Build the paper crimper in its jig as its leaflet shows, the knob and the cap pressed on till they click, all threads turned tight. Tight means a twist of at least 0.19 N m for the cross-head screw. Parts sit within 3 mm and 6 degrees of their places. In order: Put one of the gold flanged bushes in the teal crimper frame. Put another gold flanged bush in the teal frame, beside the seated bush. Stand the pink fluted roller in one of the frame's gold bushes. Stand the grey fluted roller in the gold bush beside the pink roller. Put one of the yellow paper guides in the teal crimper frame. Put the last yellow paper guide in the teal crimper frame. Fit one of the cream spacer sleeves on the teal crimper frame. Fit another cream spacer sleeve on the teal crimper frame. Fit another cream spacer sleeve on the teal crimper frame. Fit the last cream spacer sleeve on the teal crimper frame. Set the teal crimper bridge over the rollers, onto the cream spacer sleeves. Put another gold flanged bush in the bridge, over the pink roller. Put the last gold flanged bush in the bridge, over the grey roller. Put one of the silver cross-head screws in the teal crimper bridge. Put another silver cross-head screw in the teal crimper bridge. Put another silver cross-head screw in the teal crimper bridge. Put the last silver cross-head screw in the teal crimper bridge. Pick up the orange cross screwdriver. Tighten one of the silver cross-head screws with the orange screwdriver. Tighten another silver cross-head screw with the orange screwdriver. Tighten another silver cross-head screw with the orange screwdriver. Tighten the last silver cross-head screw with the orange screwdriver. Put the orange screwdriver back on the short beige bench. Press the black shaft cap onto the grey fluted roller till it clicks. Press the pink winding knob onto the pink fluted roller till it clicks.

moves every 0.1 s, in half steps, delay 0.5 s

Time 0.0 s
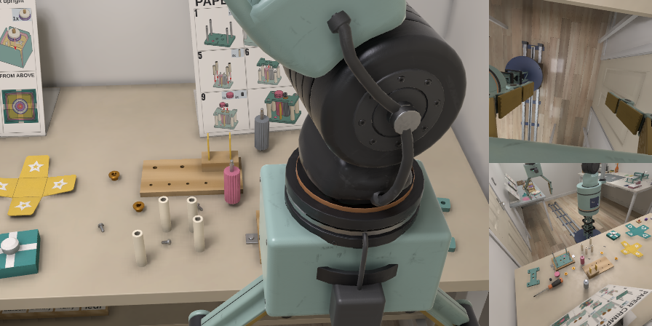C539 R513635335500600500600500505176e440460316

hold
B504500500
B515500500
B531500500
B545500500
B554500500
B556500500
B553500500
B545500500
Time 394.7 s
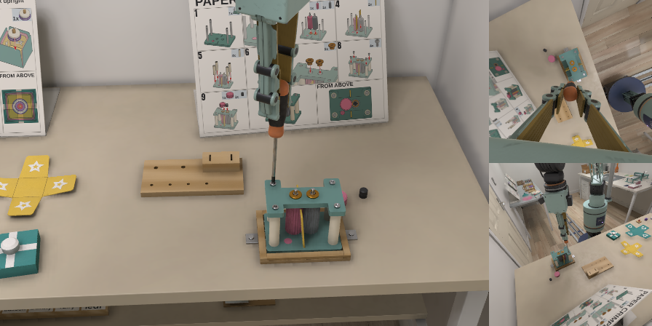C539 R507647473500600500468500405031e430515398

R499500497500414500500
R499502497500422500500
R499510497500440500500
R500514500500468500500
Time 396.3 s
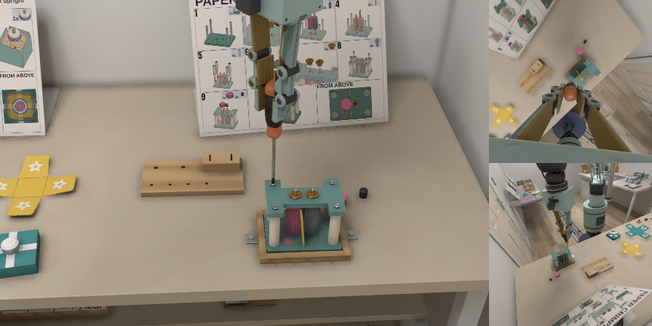C539 R506648473500600499558499419030e430515398

R502510501502534501500
R500510500503534499500
R502510501502534501500
R503510502502528501500
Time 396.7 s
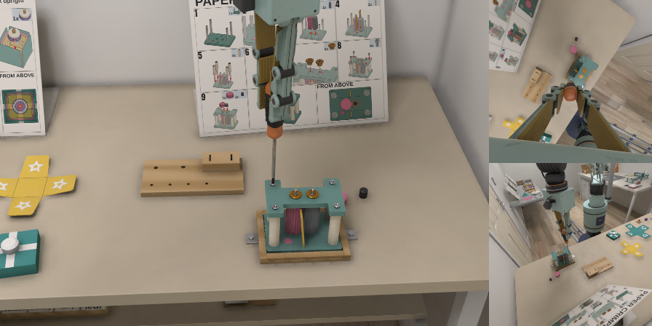C539 R506648473501600499537499407030e429515398

R502510501502516501500
hold
hold
hold
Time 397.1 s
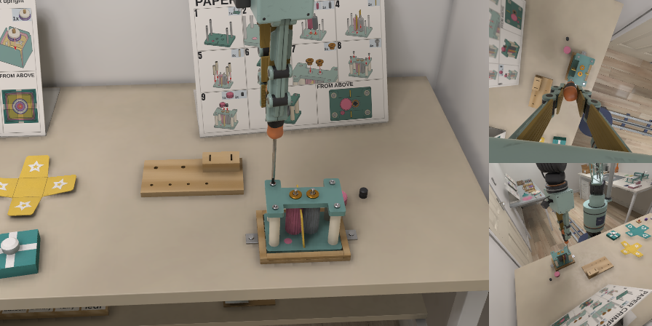C539 R506648473501600499515499401030e430515398

R502510501502516501500
R501510498503528499500
R501510498503534499500
R501510498503534499500
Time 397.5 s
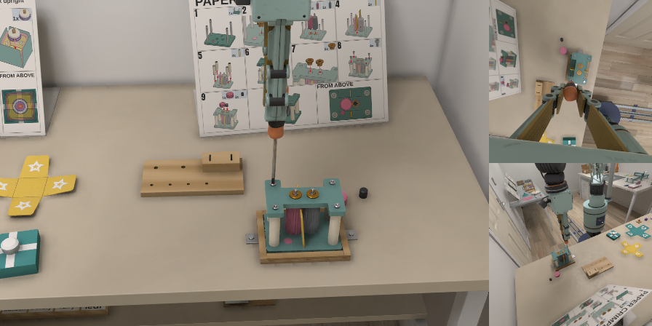C539 R506648473500600499506499400030e430515398

R502510501502536501500
R502510501500536500500
R502510501500536500500
R502510501500532500500
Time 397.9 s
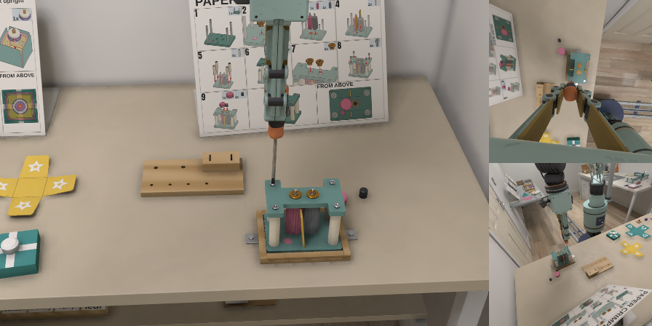C539 R507648473500600499494499400030e430515398

R502510501502522501500
hold
hold
hold
